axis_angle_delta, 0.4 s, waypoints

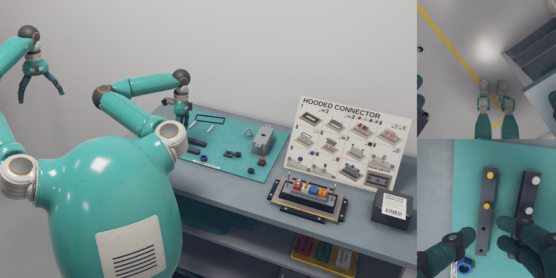R 353 -398 105, 0 0 -100, 75 -66 0, 21, tips 0 -20 146, 12 19 147, -12 18 147. L 552 98 274, 0 0 -100, 0 -100 0, 126, tips 0 75 145, 12 -74 147, -12 -74 147. Base. Camera -999 208 1031, 73 -40 -55, -46 -89 4

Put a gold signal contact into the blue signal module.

right position: 0.6 0.5 -3.1; rotation: -0.06 -0.51 -0.86 0.6; gripper: 2.1; thumb: 0.0 0.0 0.0; index: 0.0 -0.1 0.0; middle: 0.0 0.0 0.0
left position: 0.0 0.0 0.0
